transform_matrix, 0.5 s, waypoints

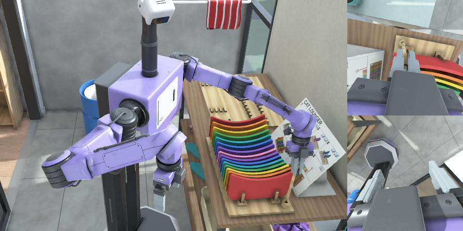R 329 -429 419, 0 0 -100, 0 -100 0, 94. L 675 61 238, 13 -23 -96, -86 -51 0, 11. Base. Camera 619 -1103 1244, -31 75 -59, 91 41 4
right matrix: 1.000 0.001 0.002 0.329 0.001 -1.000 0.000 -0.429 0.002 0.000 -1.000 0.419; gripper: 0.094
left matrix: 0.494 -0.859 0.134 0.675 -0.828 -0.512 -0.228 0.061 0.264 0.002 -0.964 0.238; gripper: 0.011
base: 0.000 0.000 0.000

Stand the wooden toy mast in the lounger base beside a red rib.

right matrix: 1.000 0.000 0.003 0.329 0.000 -1.000 0.000 -0.429 0.003 0.000 -1.000 0.419
left matrix: 0.494 -0.859 0.134 0.675 -0.829 -0.512 -0.226 0.062 0.263 0.001 -0.965 0.219; gripper: 0.007
